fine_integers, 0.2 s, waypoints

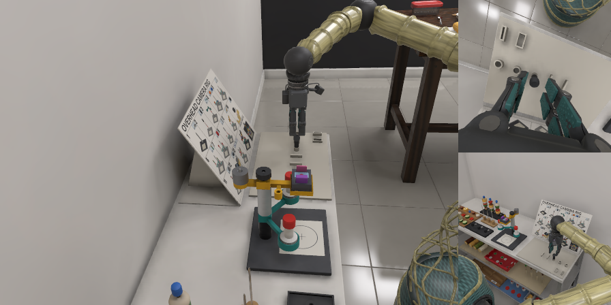R 689 -152 881, 0 0 -100, -3 100 0, 36. Camera 706 971 1529, 16 -82 -55, -99 -14 -8
68904,-15158,88135,-537,31408,67,3596

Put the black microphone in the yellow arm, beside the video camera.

68988,-15213,84530,-532,31396,76,3599
